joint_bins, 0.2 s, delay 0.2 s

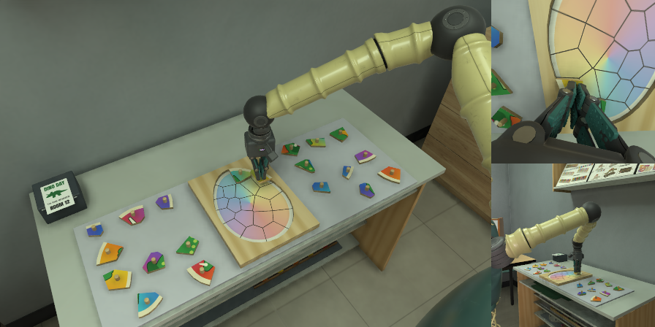R joints 121 37 43 100 -68 -61 -97, 768 -225 70, 0 -1 -100, 58 82 -1, 4. Torso joints 519. Camera 215 369 944, 50 -48 -72, -71 -70 -2

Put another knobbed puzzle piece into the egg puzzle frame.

128 128 128 128 128 128 128 3 128
